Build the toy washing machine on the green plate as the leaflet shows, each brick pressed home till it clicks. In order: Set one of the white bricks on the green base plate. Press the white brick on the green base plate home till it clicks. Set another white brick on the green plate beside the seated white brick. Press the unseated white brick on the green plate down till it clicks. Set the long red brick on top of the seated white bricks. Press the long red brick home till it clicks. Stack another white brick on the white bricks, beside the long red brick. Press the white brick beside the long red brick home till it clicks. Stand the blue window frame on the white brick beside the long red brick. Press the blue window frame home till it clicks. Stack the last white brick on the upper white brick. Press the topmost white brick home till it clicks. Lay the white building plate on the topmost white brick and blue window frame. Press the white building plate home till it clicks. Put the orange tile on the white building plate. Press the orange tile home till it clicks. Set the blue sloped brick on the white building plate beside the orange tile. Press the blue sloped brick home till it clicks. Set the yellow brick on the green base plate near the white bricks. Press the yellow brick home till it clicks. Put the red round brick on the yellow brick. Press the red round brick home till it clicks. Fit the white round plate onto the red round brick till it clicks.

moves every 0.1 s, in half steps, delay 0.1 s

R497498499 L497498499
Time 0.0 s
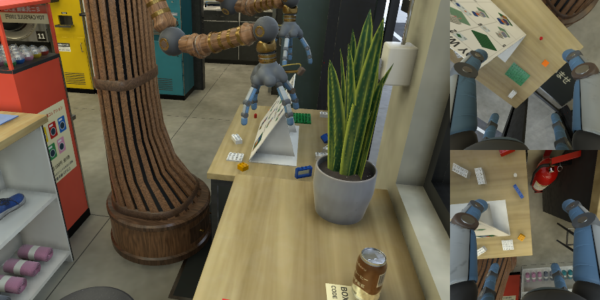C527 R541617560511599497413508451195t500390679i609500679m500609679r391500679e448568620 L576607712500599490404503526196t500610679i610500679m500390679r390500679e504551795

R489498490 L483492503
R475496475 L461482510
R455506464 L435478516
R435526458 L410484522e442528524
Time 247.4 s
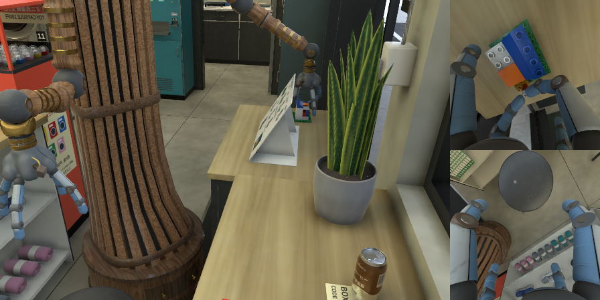C527 R381646453508599491400508505195t500390679i609500679m500609679r391500679e366593562 L607668721503600504401504485009t500515663i621500675m500486663r379500674e517540720

L498502500
hold
hold
L498504500
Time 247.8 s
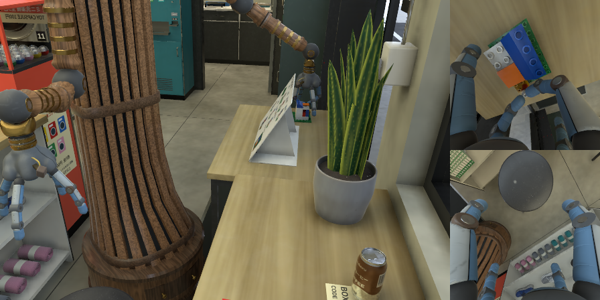C527 R381646453508599491400508505195t500390679i609500679m500609679r391500679e366593562 L607668722503600504401504486009t500515663i621500675m500486662r379500674e518540719

L498508500
L498510500
L498510500
L496510499
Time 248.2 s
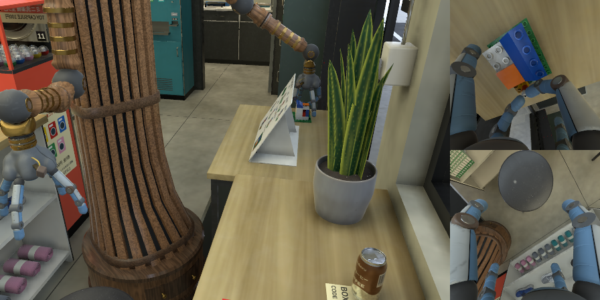C527 R381646453508599491400508505195t500390679i609500679m500609679r391500679e366593562 L607669722503600504401503486009t500515662i621500675m500486662r379500674e518541718

hold
L498504500
L498500500
L498498500
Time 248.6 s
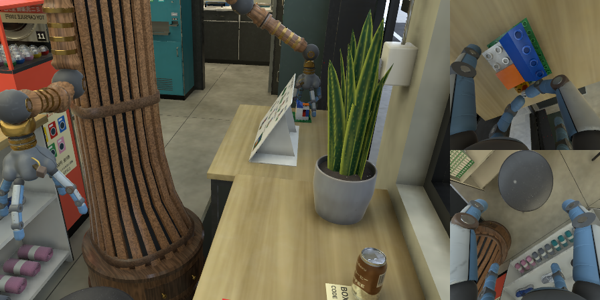C527 R381647453508599491400508505195t500390679i609500679m500609679r391500679e366593562 L607669722503600504401503486009t500515662i621500675m500486662r379500674e518541718

hold
hold
Lt500498499m500502498
L496498499t500500499m500500499
L496496499t500501500m500499500e503494503
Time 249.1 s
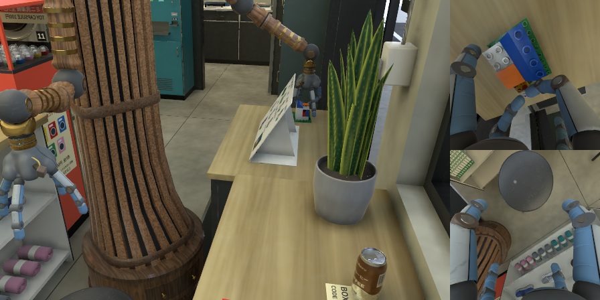C527 R381646453508599491400508505195t500390679i609500679m500609679r391500679e366593562 L607669722503600504401503486009t500515662i621500675m500486662r379500674e518541718

Lt500503500m500498500
L498492502t500504500i503500498m500496500r497500498
L498490500t500509500i514500492m500491500r486500492
L498486500t500513501i516500490m500486501r484500490
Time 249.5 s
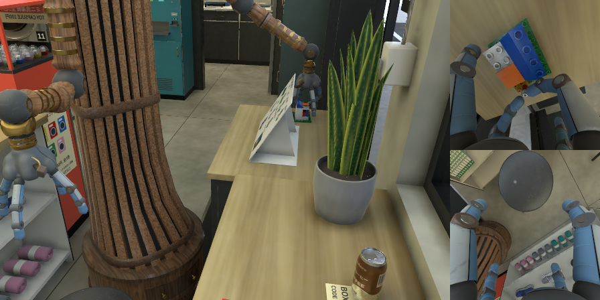C527 R381646453508599491400508505195t500390679i609500679m500609679r391500679e366593562 L607668721503600504401504485015t500518662i622500674m500483662r377500674e518540719

L498480500t500512501i516500489m500486501r484500489
L498470502i512500490r488500491e500476516
L500462502i509500493r491500493e510458521
L508458502500500498500i506500495e513460517
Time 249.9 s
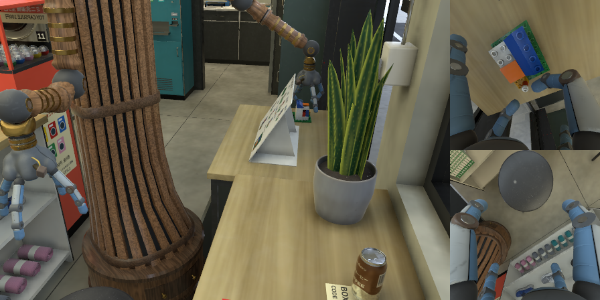C527 R381646453508599491400508505195t500390679i609500679m500609679r391500679e366593562 L607664721503600504401504486043t500531663i641500661m500469663r358500661e517537722

L516454500501500496500r498500498e511462515
L520442500504500493500e515434524
L518430502507500487500e521408533
L508424502507500487500r497500497e519392533
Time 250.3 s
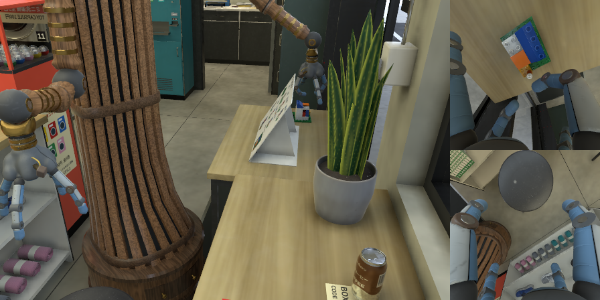C527 R381646453508599491400508505195t500390679i609500679m500609679r391500679e366593562 L612652722508599507401509486044t500531663i645500658m500468663r356500660e520525727

L494424501505500487500e514388530
L488420499505500485500e511388525
L482416498507500485500e508386518
L480412496507500485500e504380511
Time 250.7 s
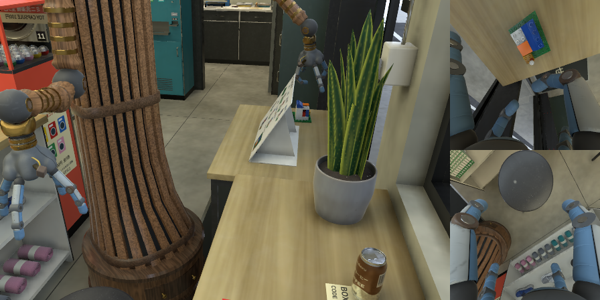C527 R381646453508599491400508505195t500390679i609500679m500609679r391500679e366593562 L611635722520597513403521486044t500531663i645500658m500468663r357500660e523500734

Re500494502 L480410496507500485500e501386504
L480416498507500485500e498398500
L482432498505500489500e497422497
L488450497504500493500e499442494
